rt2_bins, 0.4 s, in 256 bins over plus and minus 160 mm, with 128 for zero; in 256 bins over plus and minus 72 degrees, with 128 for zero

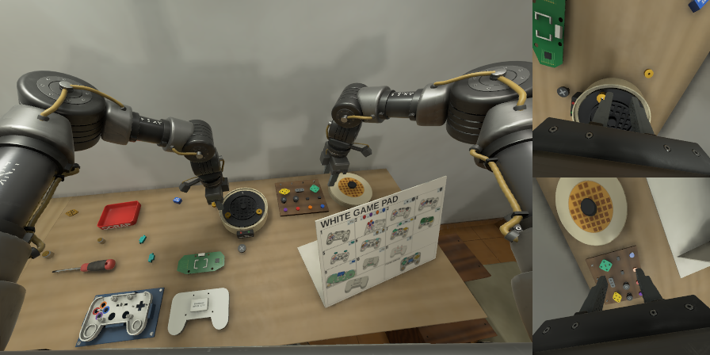R 625 -249 158, 0 0 -100, -100 -5 0, 50. L 562 143 103, 1 0 -100, 99 15 1, 30. Base. Camera 155 -28 704, 66 0 -76, -1 -100 -2

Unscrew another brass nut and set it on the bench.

0 128 128 128 128 128 128 139 111 115 129 128 128 59 185 128 128 128
